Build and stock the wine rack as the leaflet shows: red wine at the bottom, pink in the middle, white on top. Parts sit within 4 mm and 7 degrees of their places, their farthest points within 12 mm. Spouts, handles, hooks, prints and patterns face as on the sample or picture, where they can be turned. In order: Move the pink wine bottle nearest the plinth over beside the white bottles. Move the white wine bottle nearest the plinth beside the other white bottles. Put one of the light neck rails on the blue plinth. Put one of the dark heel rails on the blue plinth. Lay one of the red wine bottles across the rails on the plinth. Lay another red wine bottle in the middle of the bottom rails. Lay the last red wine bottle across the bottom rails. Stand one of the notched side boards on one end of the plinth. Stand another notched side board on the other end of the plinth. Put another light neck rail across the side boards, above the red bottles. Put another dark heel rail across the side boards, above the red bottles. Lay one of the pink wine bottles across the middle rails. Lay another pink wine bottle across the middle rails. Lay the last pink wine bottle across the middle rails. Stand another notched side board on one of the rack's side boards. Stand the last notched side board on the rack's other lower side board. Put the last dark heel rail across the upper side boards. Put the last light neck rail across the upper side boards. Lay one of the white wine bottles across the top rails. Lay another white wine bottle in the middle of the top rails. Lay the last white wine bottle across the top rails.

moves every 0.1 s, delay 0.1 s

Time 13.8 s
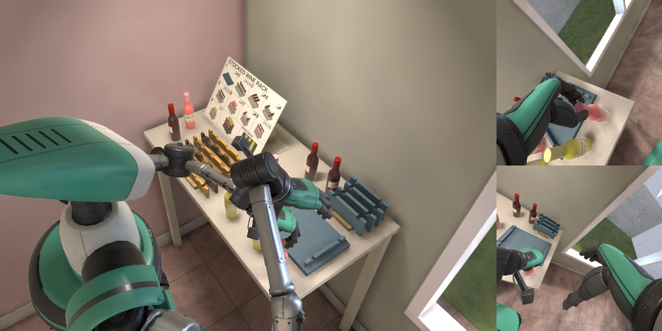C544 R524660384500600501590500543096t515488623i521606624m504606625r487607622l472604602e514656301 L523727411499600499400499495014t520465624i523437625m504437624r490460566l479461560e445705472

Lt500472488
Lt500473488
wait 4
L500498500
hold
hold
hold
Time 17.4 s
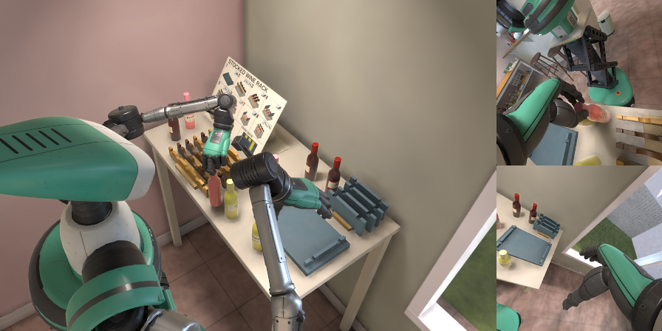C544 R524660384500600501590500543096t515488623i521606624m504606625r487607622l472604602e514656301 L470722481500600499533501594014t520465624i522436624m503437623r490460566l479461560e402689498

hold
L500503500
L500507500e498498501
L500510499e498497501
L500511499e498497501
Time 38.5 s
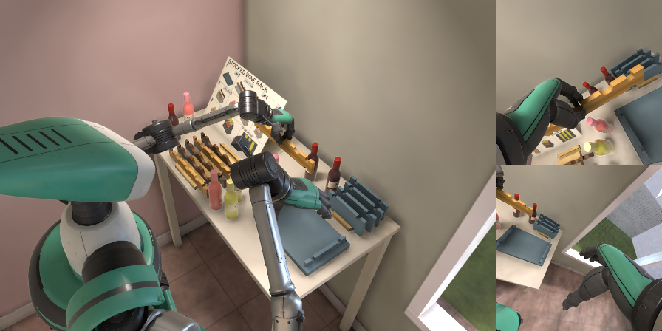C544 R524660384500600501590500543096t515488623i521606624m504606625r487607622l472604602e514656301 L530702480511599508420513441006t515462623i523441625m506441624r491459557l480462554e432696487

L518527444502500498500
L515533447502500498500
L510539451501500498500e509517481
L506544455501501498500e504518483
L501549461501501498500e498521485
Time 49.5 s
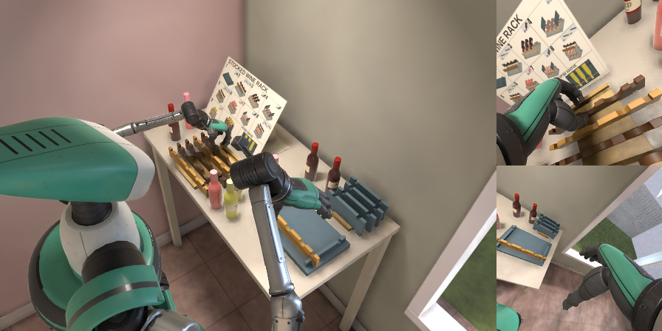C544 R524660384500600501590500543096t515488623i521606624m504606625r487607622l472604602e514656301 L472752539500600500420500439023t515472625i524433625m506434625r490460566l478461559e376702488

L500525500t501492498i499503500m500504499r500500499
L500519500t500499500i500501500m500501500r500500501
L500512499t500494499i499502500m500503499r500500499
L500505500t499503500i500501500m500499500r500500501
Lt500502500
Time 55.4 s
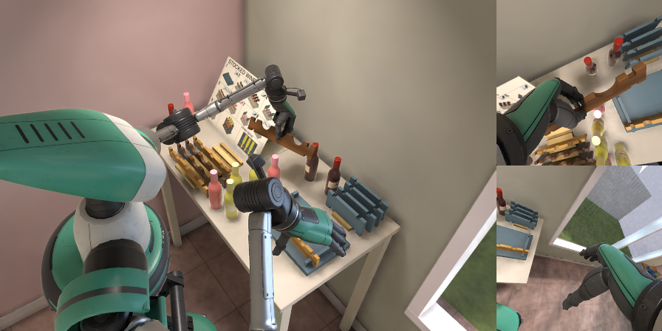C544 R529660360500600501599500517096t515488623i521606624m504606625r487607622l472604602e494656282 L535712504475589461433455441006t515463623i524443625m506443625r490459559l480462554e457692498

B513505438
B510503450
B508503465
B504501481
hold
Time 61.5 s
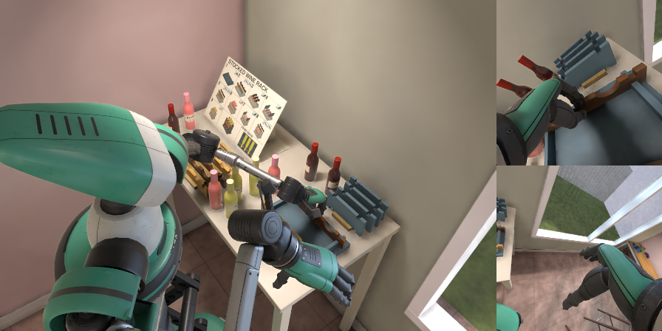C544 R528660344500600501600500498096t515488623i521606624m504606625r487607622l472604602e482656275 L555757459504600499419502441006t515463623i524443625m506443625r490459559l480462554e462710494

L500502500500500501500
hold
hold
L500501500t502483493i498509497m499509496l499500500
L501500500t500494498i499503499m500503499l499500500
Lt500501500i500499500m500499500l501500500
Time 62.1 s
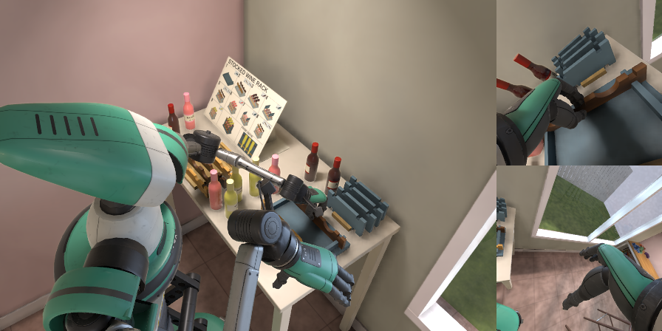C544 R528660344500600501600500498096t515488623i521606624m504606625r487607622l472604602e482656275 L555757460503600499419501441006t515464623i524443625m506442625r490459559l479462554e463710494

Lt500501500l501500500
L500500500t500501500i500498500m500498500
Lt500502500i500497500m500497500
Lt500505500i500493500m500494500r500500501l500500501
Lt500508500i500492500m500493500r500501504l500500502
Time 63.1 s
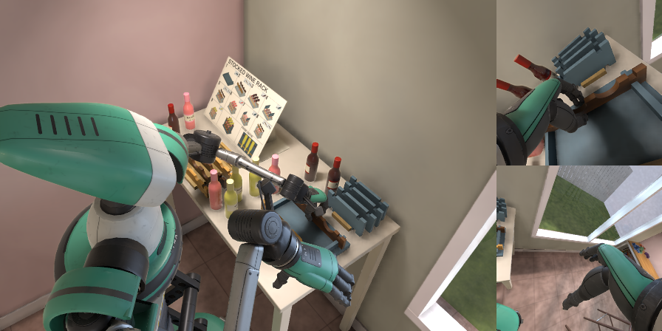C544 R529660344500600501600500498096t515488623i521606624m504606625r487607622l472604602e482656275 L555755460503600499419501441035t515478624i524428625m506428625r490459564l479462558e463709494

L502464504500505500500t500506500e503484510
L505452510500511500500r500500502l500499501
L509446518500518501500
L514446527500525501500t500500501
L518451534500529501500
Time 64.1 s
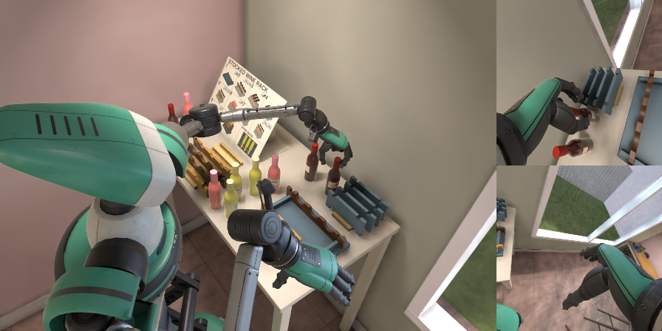C544 R528660344500600501600500498096t515488623i521606624m504606625r487607622l472604602e482656275 L572717492500600498404500529042t515482625i524424625m506425625r490460566l479461560e467690502

L514498524500526499500
L507500513501515499500
hold
L499499501501501500500
L499500500
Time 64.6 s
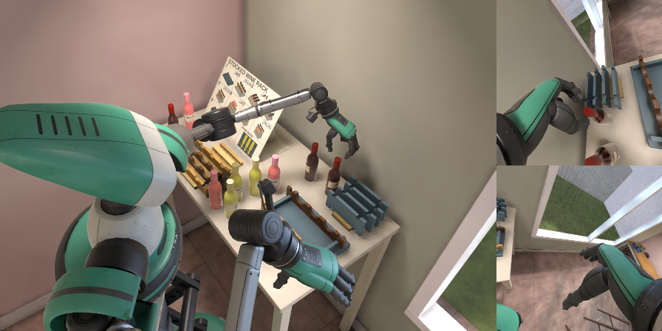C544 R529660344500600501600500498096t515488623i521606624m504606625r487607622l472604602e482656275 L575717497500600499411501546042t515482625i524424625m506425625r490460566l479461560e475689498

hold
hold
hold
L500505501t500496500i500503500m500503500
L500511502t501495499i499502500m500501500r500500499
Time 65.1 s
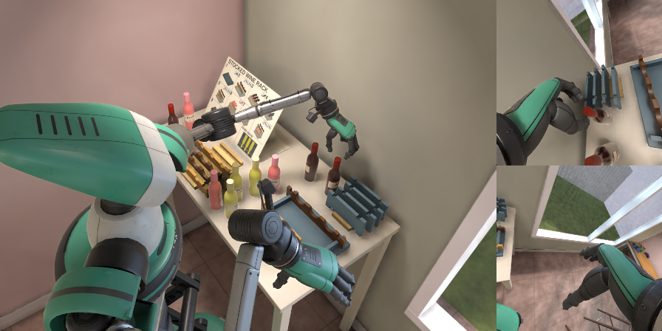C544 R529660344500600501600500498096t515488623i521606624m504606625r487607622l472604602e482656275 L575718497500600499411500545040t515480625i524426625m506426625r490460566l479461560e475689498

L500519502500500501500t501484497i499507499m500507499r500500498l500500498
L500522502t500499500i499500500m500500501r499500500l501500500
L500520501t501489498i500506499m500506499r500500499l500500499
L500513500500499500500t500507502i501500501m500499501r500500501l500500501
L500506500t500505501
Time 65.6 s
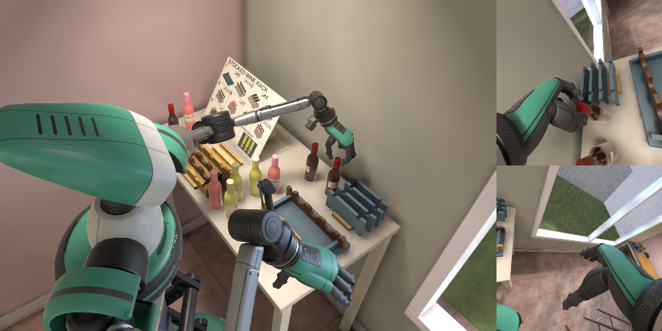C544 R529660344500600501600500498096t515488623i521606624m504606625r487607622l472604602e482656275 L575727497499600499411500545027t516472624i524430625m506430625r490460565l478461559e475692497

Li500498501
hold
hold
Lt501491500i497506500m498507500
Lt502479497i498511498m497512497
Lt503475495i499515496m498514495
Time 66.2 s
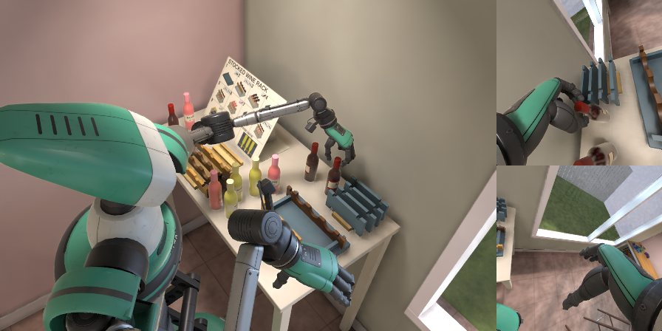C544 R529660344500600501600500498096t515488623i521606624m504606625r487607622l472604602e482656275 L575727498499600499411500545027t515474625i522432626m505432626r490460566l478461559e474692497

Lt504474492i500514495m500514493
Lt504470487i500514495m501513493
Lt503469487i499514495m501513493
Lm501513493
Lt502471487
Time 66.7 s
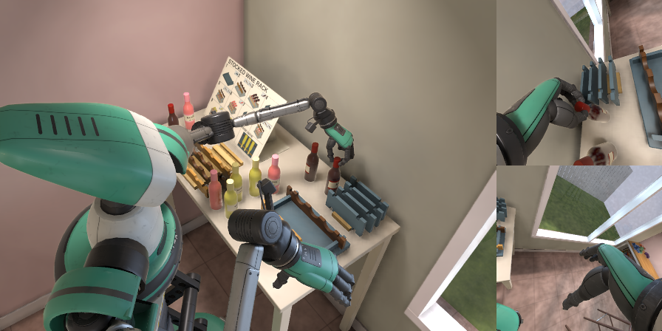C544 R529660344500600501600500498096t515488623i521606624m504606625r487607622l472604602e482656275 L575727498499600499411500545014t518465624i524435625m504437623r490460566l478461559e474692497

Li498515495
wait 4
L500498499
hold
hold
hold
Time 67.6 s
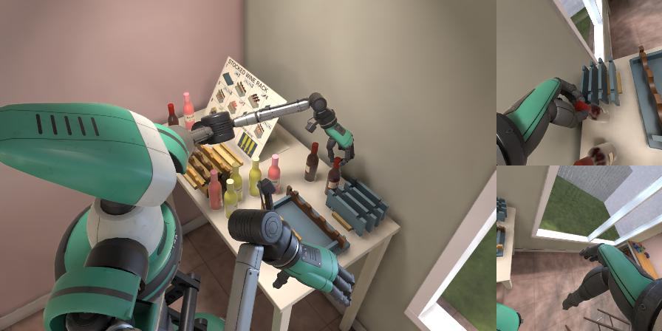C544 R529660344500600501600500498096t515488623i521606624m504606625r487607622l472604602e482656275 L575727497499600499411500545014t519465624i524435625m504437623r490460566l478461559e474692497

L499494500
L499489500501501500500
L498481497502504502500
L497476491504509506500
L494476482508517511500
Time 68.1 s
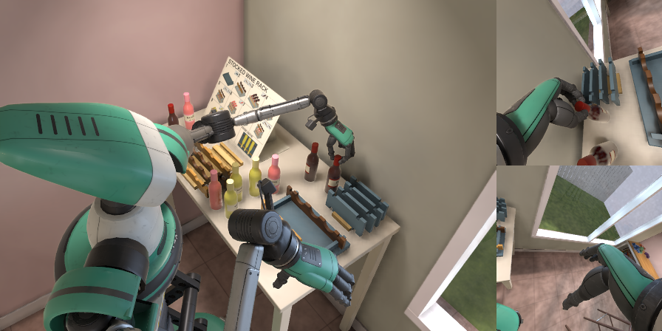C544 R529660344500600501600500498096t515488623i521606624m504606625r487607622l472604602e482656275 L575722497497600501412497548014t519465624i524435625m504437623r490460566l478461559e477690496

L490481474512524515500
L487487467515528517500
L484490463517529517500
L482494459520530515500
L480496457521531513500
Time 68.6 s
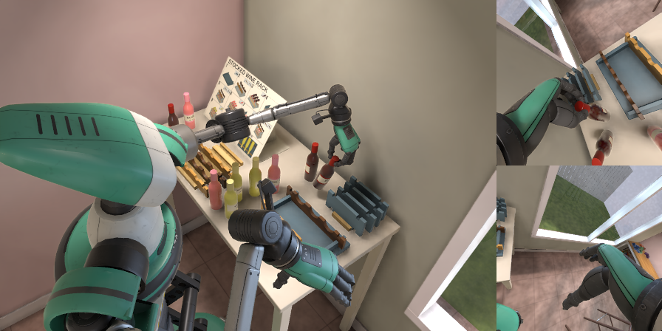C544 R529660344500600501600500498096t515488623i521606624m504606625r487607622l472604602e482656275 L568715483478593531445463575014t519465624i524435625m504437623r490460566l478461559e489684487

L478499455523530510500e509496491
L476501453524530508500e507490495
L475504452524530506500e504486498
L474507452524530503500e507483496
L473511453525530500500e508482494
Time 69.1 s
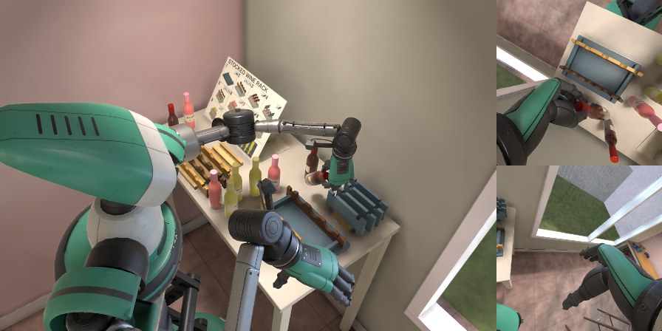C544 R529660344500600501600500498096t515488623i521606624m504606625r487607622l472604602e482656275 L556715459499565576497424565014t519465624i524435625m504437623r490460566l478461559e493678484

L473514455525530498500e510483490
L474517457524529495500e512481486
L474521458523529493500e514480482
L475524462522529490500e516479475
L477527465521530488500e516486472
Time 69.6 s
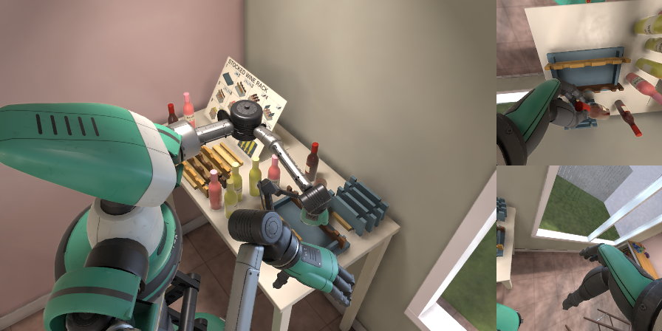C544 R529660344500600501600500498096t515488623i521606624m504606625r487607622l472604602e482656275 L546722440542531585512405528014t519465624i524435625m504437623r490460566l478461559e499669477

L480529470519529486500e515498470
L481531475517527486500
L486525482512521488500
L491517488508515491500
L496509495504508495500
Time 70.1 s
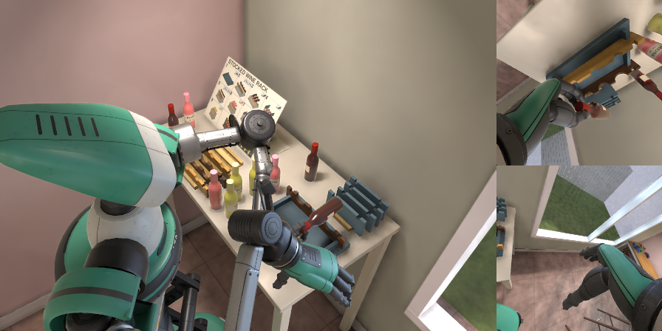C544 R529660344500600501600500498096t515488623i521606624m504606625r487607622l472604602e482656275 L539734426579495562496400497014t519465624i524435625m504437623r490460566l478461559e505671464

hold
L500500500
hold
hold
L500499500
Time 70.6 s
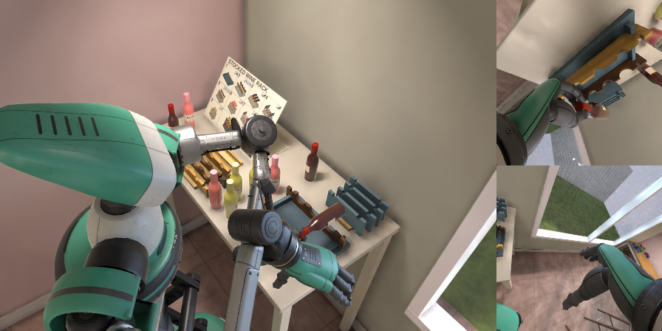C544 R529660344500600501600500498096t515488623i521606624m504606625r487607622l472604602e482656275 L538736425581492558493400495014t519465624i524435625m504437623r490460566l478461559e505672464

L500502500
L499507501501500501500
L499514501502500502500
L499521502503501504500
L499524502502501504500
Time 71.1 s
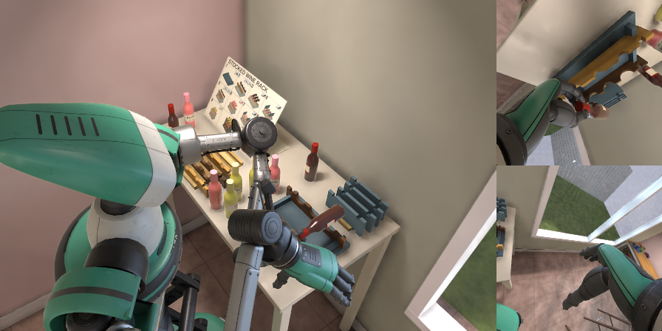C544 R529660344500600501600500498096t515488623i521606624m504606625r487607622l472604602e482656275 L538740425582493558496400494014t519465624i524435625m504437623r490460566l478461559e505674462

L499523501502501503500
L500519500501500502500
L499515500
L499510501
L499507500
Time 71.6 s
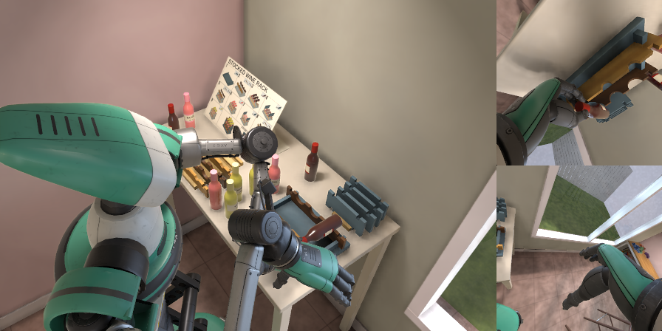C544 R529660344500600501600500498096t515488623i521606624m504606625r487607622l472604602e482656275 L538751426582496557500400492014t520465624i524435625m504437623r490460566l478461559e505680460

L500504500
hold
L500500500500501500500
hold
hold
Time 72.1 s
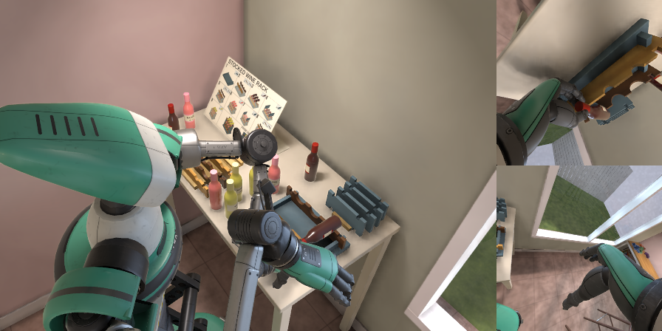C544 R529660344500600501600500498096t515488623i521606624m504606625r487607622l472604602e482656275 L538752426582496556500400492014t520465624i524435625m504437623r490460566l478461559e505680460

L501500499t500485495i499508498m500507497
L501499499t501500500i500501500m500501500
L501499499t500501500i500499500m500499500
Lt500501500i500498500m500498500
L500500501t499501500i500498500m500497500
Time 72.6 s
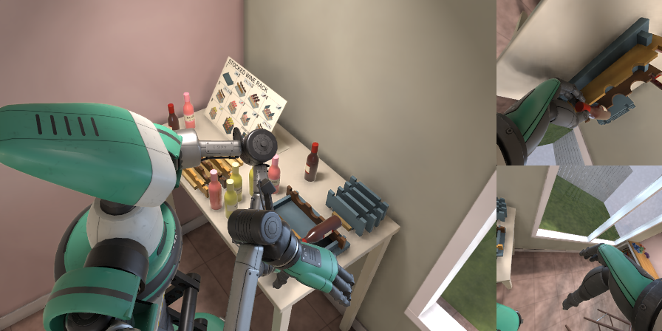C544 R529660344500600501600500498096t515488623i521606624m504606625r487607622l472604602e482656275 L538752426582496556500400492018t520468625i525433625m504436623r490460566l478461559e505680460

Lt499502500i500497500m500497500
Lt497513499i499491500m501490501
Lt497514499i499490500m501489501
Lt497511499i499493500m502492501
Lt497504500i500498500m501494502
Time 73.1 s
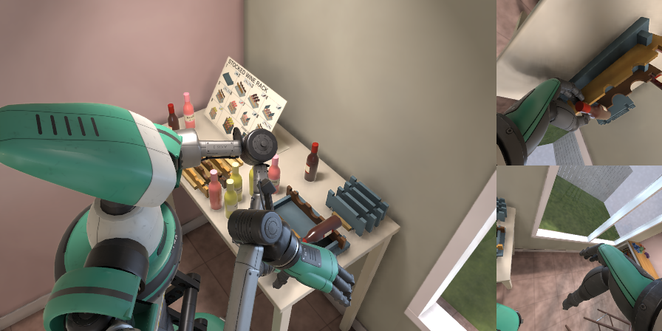C544 R529660344500600501600500498096t515488623i521606624m504606625r487607622l472604602e482656275 L538751426583495556500400492040t517481624i524423625m505428624r490460566l478461559e505680460

L499501500m502494502
L495501498i500502500m502494501
L491500496m502494501
L485494492500499501500m501494501
L482485489m500498500
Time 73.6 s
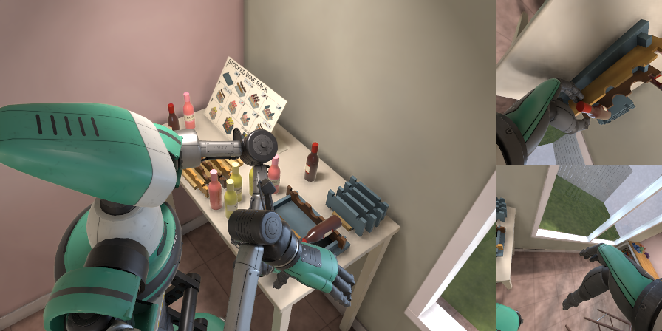C544 R529660344500600501600500498096t515488623i521606624m504606625r487607622l472604602e482656275 L536751425582496556500400492043t515481624i524425625m507422626r490460566l478461559e506681459

L482467491499499501500m499503500
L485450495498498502500m499505499e501473507
L488438498497497502500e502451505
L489433499497496503500e500433500
L490431500497494504500e493425499
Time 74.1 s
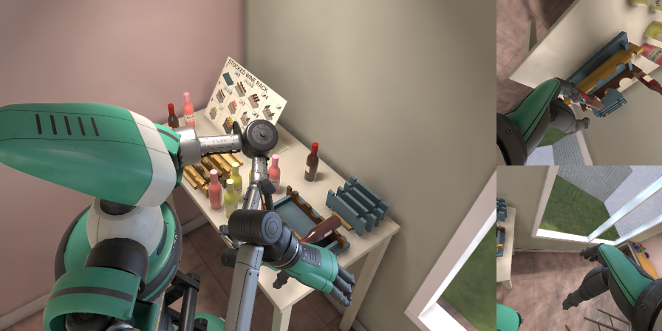C544 R529660344500600501600500498096t515488623i521606624m504606625r487607622l472604602e482656275 L527726421581502559505400496041t515481624i524425625m506425625r490460566l478461559e506663461

L490431499496493505500e483422500
L490428499494491506500e472420502
L489431499492489508500e463428507
L490430499488486510500e461445515
L491432499485483512500e464461518
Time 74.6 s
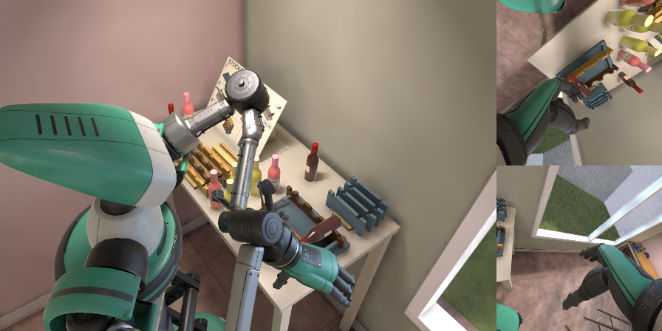C544 R528660344500600501600500498096t515488623i521606624m504606625r487607622l472604602e482656275 L522692421569519570516402510041t515481624i524425625m506425625r490460566l478461559e492627464

L494438498482480513500e471475518
L497446498479478514500e479488517
L500459498476476513500e488500518
L503472500474475512500e494507519
L506486501473475510500e496512522
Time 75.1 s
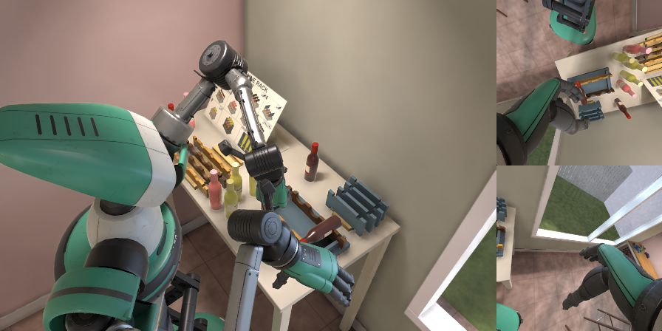C544 R529660344500600501600500498096t515488623i521606624m504606625r487607622l472604602e482656275 L519670420532559574525419554041t515481624i524425625m506425625r490460566l478461559e483622473

L508496502472475507500e495516526
L510505502472475505500e494523531
L512511503471474502500e492530535
L513519504471474500500e486534539
L513524504471475498500e479535540
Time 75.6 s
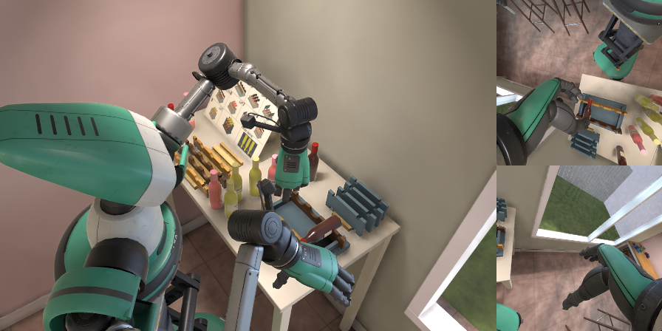C544 R529660344500600501600500498096t515488623i521606624m504606625r487607622l472604602e482656275 L522672420501589546500454589041t515481624i524425625m506425625r490460566l478461559e479635489

L513527504472476495500e474535538
L513528504474477494500e471534534
L510523503480482494500e475530526
L506517502486488496500e482521516
L503508500493494497500
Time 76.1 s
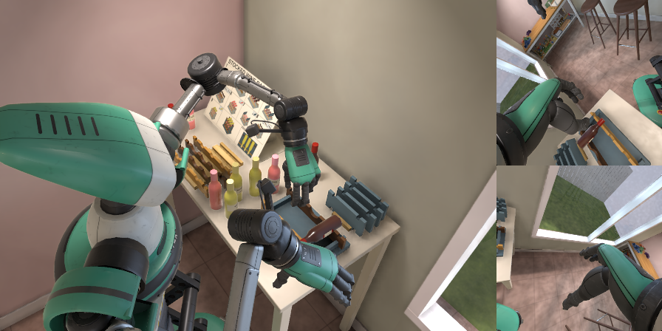C544 R528660344500600501600500498096t515488623i521606624m504606625r487607622l472604602e482656275 L528685420499600504462496593041t515481624i524425625m506425625r490460566l478461559e467650504

hold
L500500499
hold
hold
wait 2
L500501500
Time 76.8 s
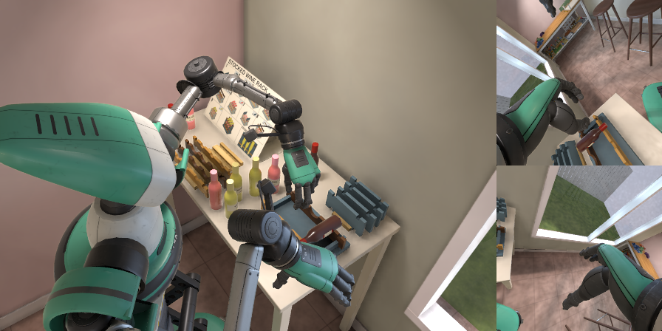C544 R529660344500600501600500498096t515488623i521606624m504606625r487607622l472604602e482656275 L529687420500600500459500591041t515481624i524425625m506425625r490460566l478461559e466651504

hold
hold
hold
B500500501
B500501506
B500503513
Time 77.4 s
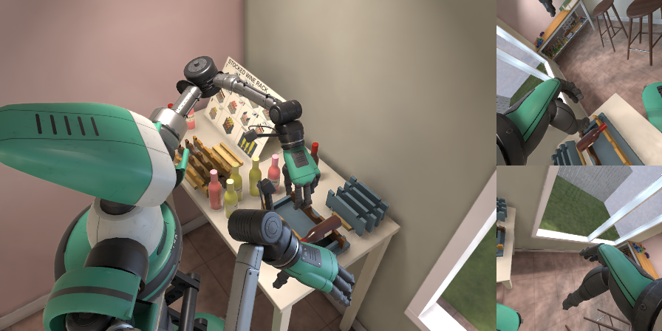C544 R529660345500600501600500499096t515488623i521606624m504606625r487607622l472604602e483656275 L529687421500600500458500591041t515481624i524425625m506425625r490460566l478461559e465651505

B501506521
B501508528
L500500503 B501509535
B501510541
B502512547
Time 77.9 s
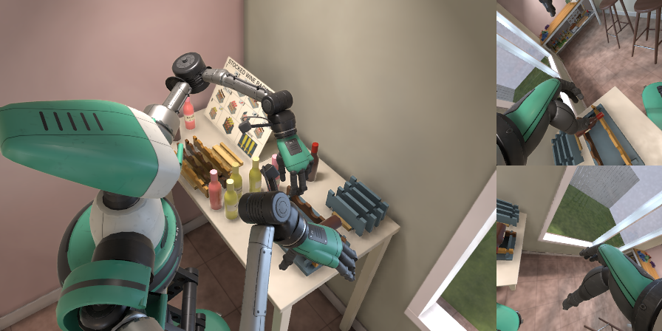C544 R533660361500600501599500511096t515488623i521606624m504606625r487607622l472604602e494656285 L524687437500600500448500585041t515481624i524425625m506425625r490460566l478461559e452651512

B502514554
B502516560
B502517565
B502518570
B501519574
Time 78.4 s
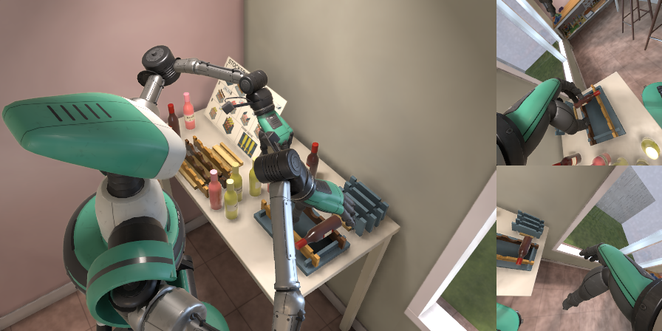C544 R537660394500600501594500533096t515488623i521606624m504606625r487607622l472604602e515656309 L511687465500600500430500572041t515481624i524425625m506425625r490460566l478461559e425651522

B501520578
B502521581
B502522585
B502523587
B502523589
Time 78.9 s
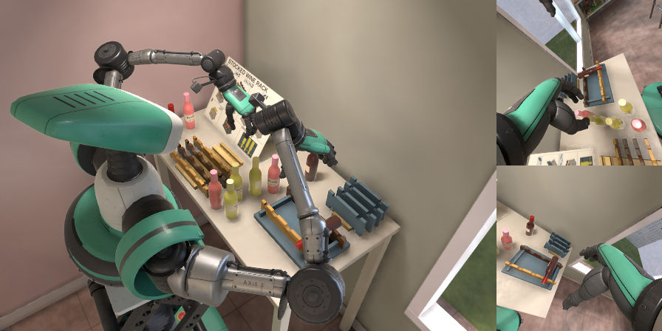C544 R531660431499600501583500556096t515488623i521606624m504606625r487607622l472604602e533656348 L487687493500600500414500551041t515481624i524425625m506425625r490460566l478461559e386651525

B502523590
B502523590
B502523590
B502523589
B501523588
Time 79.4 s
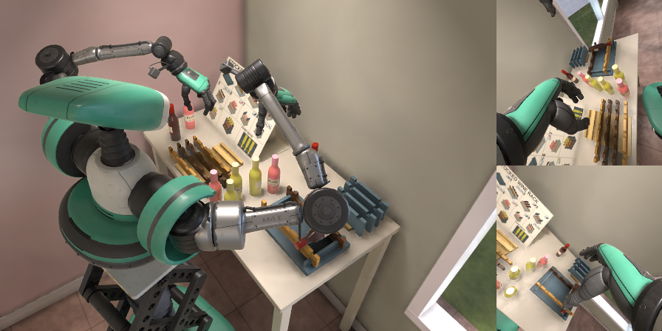C544 R511660473499600500561500580096t515488623i521606624m504606625r487607622l472604602e540656394 L450687518500600500402500521041t515481624i524425625m506425625r490460566l478461559e344651516

B502522586
B502522584
B502521581
B501520578
B502518573
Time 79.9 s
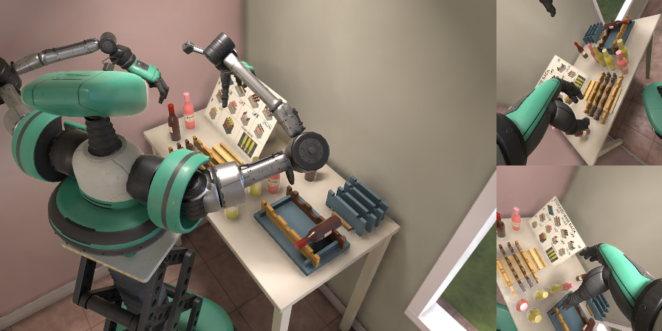C544 R479660506499600500532500595096t515488623i521606624m504606625r487607622l472604602e532656437 L406687529500600500401500489041t515481624i524425625m506425625r490460566l478461559e310651496

B502518569
B502517564
B501515559
B502513552
B502512546
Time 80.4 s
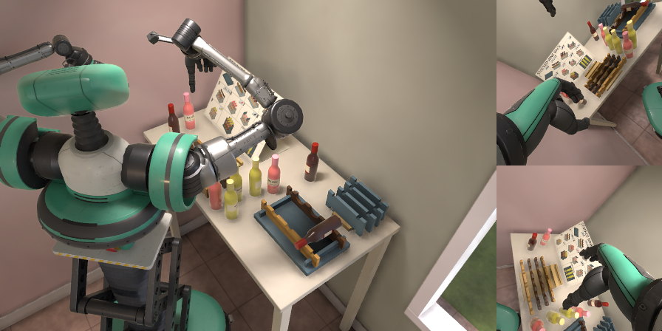C544 R455660520499600500513500599096t515488623i521606624m504606625r487607622l472604602e519656466 L379687529500600500405500470041t515481624i524425625m506425625r490460566l478461559e288651475

B501510539
B501508533
B501507526
B501505519
B500503512
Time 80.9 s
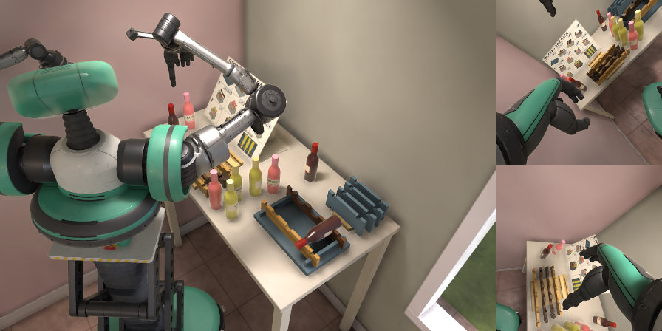C544 R440660526499600500502500600096t515488623i521606624m504606625r487607622l472604602e509656480 L364687526500600500409500459041t515481624i524425625m506425625r490460566l478461559e280651463

hold
hold
hold
hold
hold
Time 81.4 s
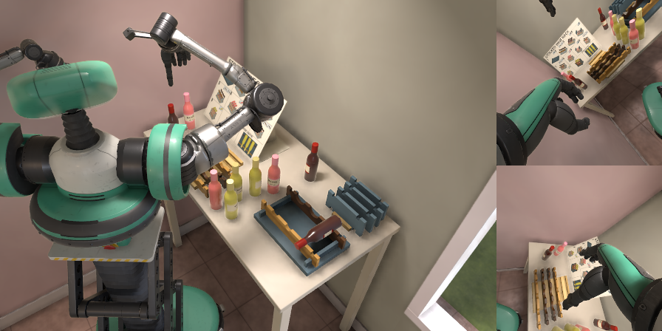C544 R439660526499600500501500600096t515488623i521606624m504606625r487607622l472604602e509656481 L363687526500600500409500459041t515481624i524425625m506425625r490460566l478461559e279651462

hold
R500499499
R501499498500501500500e502494496
R502499498e503492494
Re504494494
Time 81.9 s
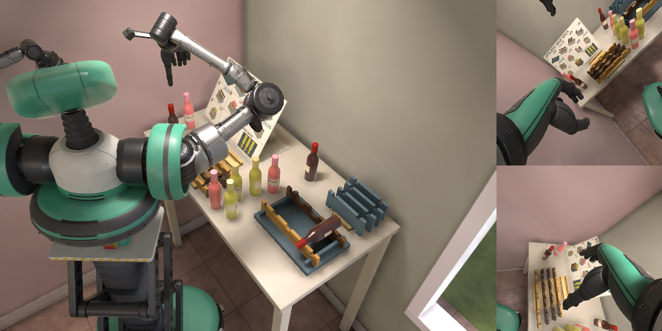C544 R439660526499600500502500600096t515488623i521606624m504606625r487607622l472604602e510654479 L363687526500600500409500459041t515481624i524425625m506425625r490460566l478461559e279651462

R500500499
hold
R500500500500500499500
hold
hold
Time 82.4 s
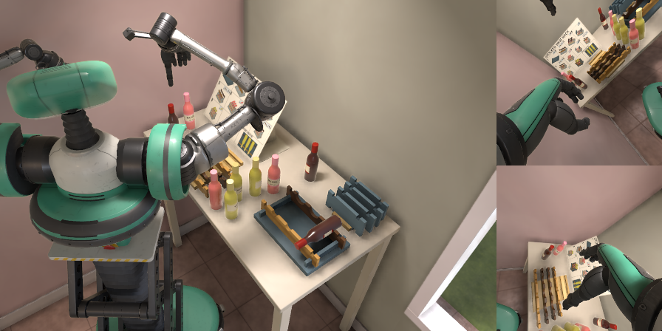C544 R440660526500600500502500600096t515488623i521606624m504606625r487607622l472604602e510654479 L363687526500600500409500459041t515481624i524425625m506425625r490460566l478461559e279651462

R493502499498499504500e501499499
R484504496495497509500e502497497
R470505490490495518500e502502499
R458504483486493528500
R450496476482492534500
